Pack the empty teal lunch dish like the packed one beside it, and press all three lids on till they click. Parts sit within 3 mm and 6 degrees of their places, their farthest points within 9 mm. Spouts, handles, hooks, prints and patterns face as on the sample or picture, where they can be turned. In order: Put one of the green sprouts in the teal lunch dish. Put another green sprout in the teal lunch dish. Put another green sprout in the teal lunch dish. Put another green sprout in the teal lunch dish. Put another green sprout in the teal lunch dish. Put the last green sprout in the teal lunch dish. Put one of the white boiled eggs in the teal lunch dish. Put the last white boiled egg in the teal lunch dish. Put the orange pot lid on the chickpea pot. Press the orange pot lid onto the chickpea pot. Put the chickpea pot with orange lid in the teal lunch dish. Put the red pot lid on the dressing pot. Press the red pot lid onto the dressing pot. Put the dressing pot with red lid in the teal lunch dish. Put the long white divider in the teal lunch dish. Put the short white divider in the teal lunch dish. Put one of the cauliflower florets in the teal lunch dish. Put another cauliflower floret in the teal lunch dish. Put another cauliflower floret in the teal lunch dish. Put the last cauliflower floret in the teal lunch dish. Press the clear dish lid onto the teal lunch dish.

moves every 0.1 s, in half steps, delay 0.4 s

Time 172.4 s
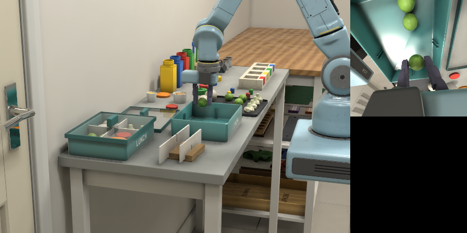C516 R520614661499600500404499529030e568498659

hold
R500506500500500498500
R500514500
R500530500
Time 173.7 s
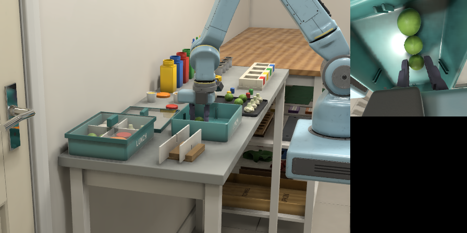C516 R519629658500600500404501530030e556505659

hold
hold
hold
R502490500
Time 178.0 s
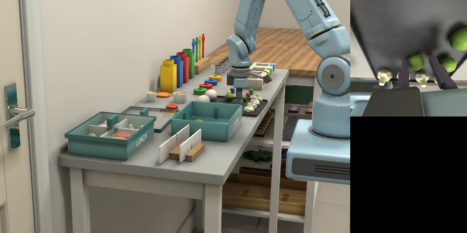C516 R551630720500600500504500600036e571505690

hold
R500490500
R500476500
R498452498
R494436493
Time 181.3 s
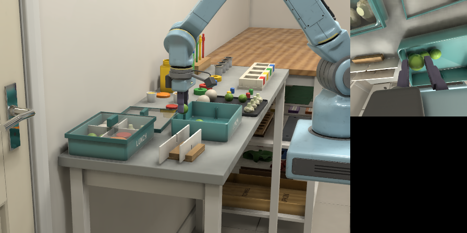C516 R502615645500600500530500595030e557505637

R500550500
R502536500
R502520500
hold
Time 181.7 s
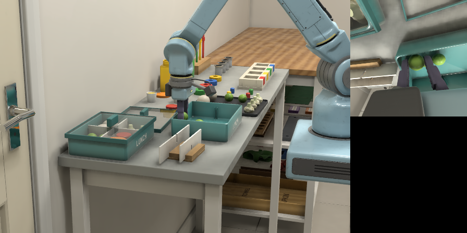C516 R501623645500600500530500595030e552509637

R500502500500500500506
hold
R500500500
hold
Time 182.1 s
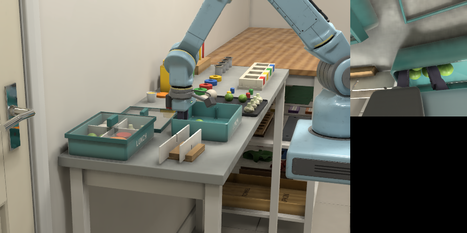C516 R502629645500600500530500595030e549512637

hold
hold
R500488500
R500472500
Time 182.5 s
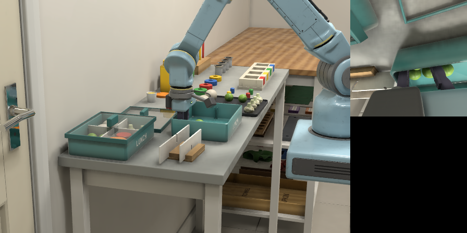C516 R502629645500600500530500595036e549512637

R503450505
R508438517500496500500
R520452545500490500500
R533478571500484500503
R542494591500480500500
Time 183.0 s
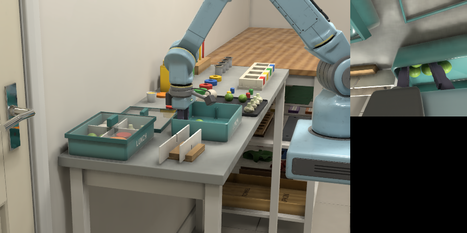C516 R502623645500600500530500595036e553508637

R550498602500476500500
R551500604500474500500
R551500606500474500500
R548500602500474500500
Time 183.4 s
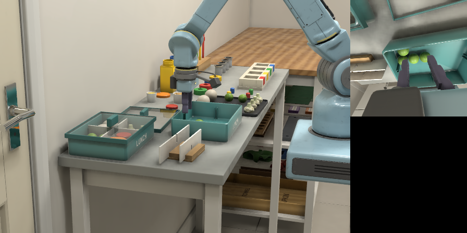C516 R509616659500600500519500598039e559503646

R551500604500474500500
R551500604500476500500
R549498606500476500500
R549500606500474502500
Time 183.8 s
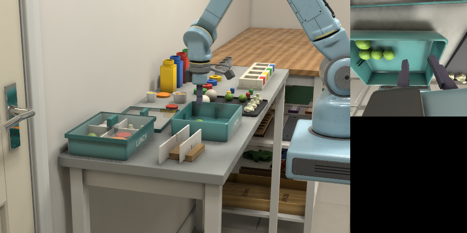C516 R520616682500600500500500600039e564500661

R549500604500474502500
R549500604502474500500e520508555
R549500604502474500500e520510555
R548502602500474500500
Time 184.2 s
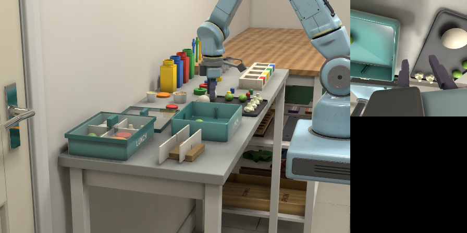C516 R530616702500600499483501599039e570500675

R547502596500476500500
R533506571500484500500
R519510543500490500500
R508512519
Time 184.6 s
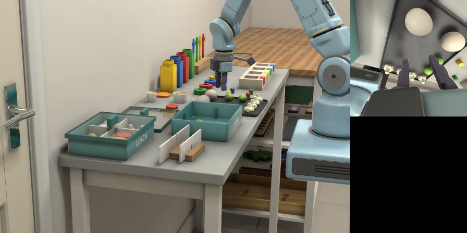C516 R542616728500600500462500592039e575502688

R503514505
R500512500
R500512500
R500510500
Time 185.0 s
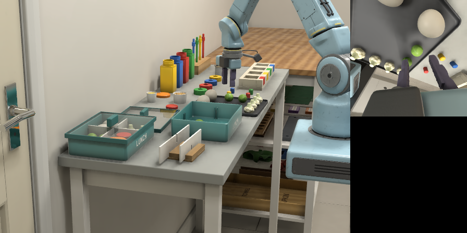C516 R547618738500600499454501589039e578505696

R500508500
hold
hold
hold
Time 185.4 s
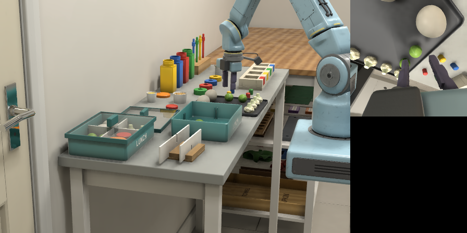C516 R547621739500600499454501589039e577506697

hold
R500510498
R500520498502498502500
R500534500
R500540502500500500500
R498530502
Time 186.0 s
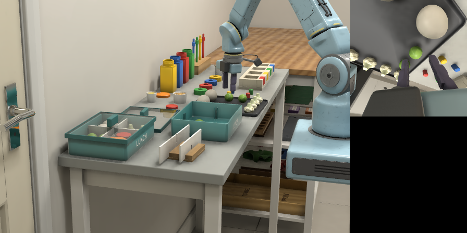C516 R547621739500600500454501589039e576506698

R497512505
hold
hold
R500500500500500500491
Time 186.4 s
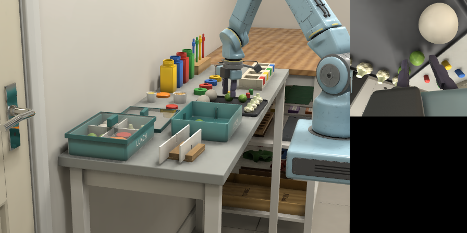C516 R547629739500600500453500588039e574510702

hold
hold
hold
hold
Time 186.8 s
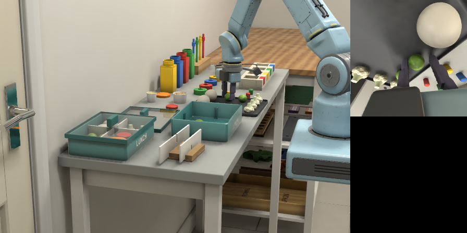C516 R547629739500600500453500588039e573511702

hold
R500490500
R500476498
R499450496
R496432491500502500500
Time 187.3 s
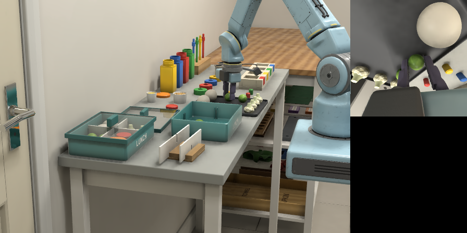C516 R547629739500600500453500589030e573511702

R485440468500506500500
R472460445500512500500
R461480420500518500500
R456492407500524500500
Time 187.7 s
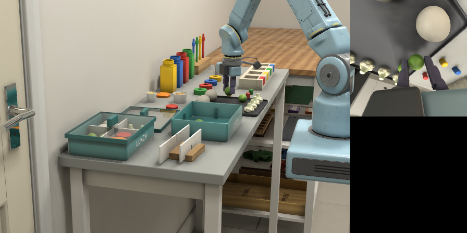C516 R547619738500600500454500589030e577505696

R453500402500526498500
R450502398500528498500
R450500400500528500500
R452500400500528500500
